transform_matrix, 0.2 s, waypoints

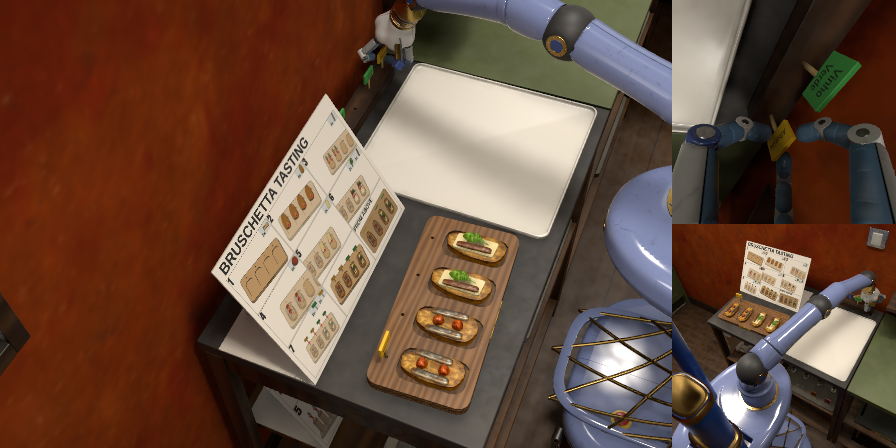R 803 -205 63, 44 -14 -89, 89 0 45, 31, tips 0 -24 133, 20 11 133, -20 12 133. Base. Camera 186 1116 1309, 31 -54 -78, -90 -43 -7
matrix: 0.062 0.894 0.443 0.803 0.990 0.000 -0.138 -0.205 -0.124 0.447 -0.886 0.063; gripper: 0.031; thumb: 0.000 -0.024 0.133; index: 0.020 0.011 0.133; middle: -0.020 0.012 0.133
base: 0.000 0.000 0.000

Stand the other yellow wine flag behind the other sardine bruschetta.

matrix: 0.062 0.894 0.443 0.803 0.990 0.000 -0.138 -0.205 -0.124 0.448 -0.886 0.063; gripper: 0.023; thumb: 0.000 -0.019 0.133; index: 0.016 0.010 0.133; middle: -0.016 0.010 0.133
